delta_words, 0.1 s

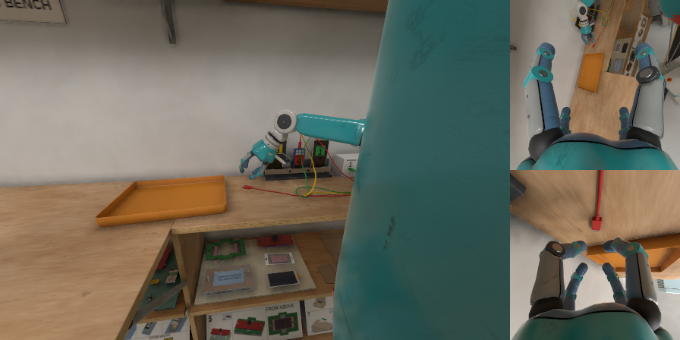R -21 210 566, -55 80 22, -75 -37 -55, 38, tips 0 -26 123, 25 0 123, 0 26 123, -25 0 123. L -247 -162 17, 39 55 74, 85 9 -52, 126, tips 0 73 123, 73 0 123, 0 -73 123, -73 0 123. Base. Head -57 20. Camera 281, 0 34 94, 100 0 0

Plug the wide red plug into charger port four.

R left 3 down 12 away 5 tipnear 3 cw 3 tipleft 2 open 1t500500500i501500500m500501500r500500500 L right 0 B500500500
